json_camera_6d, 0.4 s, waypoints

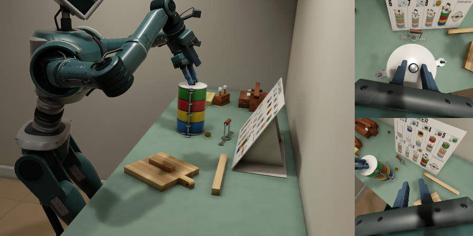R 55 -186 1266, 47 67 57, 54 29 -79, 23. L 64 -153 1602, 39 92 3, -52 25 -81, 32. Base. Camera 590, 4 -95 -32
{"right": {"position": [0.055, -0.186, 1.266], "rotation": [0.696, -0.682, 0.225, 0.542, 0.294, -0.787], "gripper": 0.023}, "left": {"position": [0.064, -0.153, 1.602], "rotation": [0.755, -0.306, -0.581, -0.524, 0.251, -0.814], "gripper": 0.032}, "base": [0.000, 0.000, 0.000]}

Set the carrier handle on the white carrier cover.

{"right": {"position": [0.112, -0.145, 1.365], "rotation": [0.541, -0.730, 0.417, 0.689, 0.100, -0.718], "gripper": 0.034}, "left": {"position": [0.057, -0.248, 1.636], "rotation": [0.803, -0.367, -0.470, -0.381, 0.290, -0.878], "gripper": 0.032}, "base": [0.000, 0.000, 0.000]}
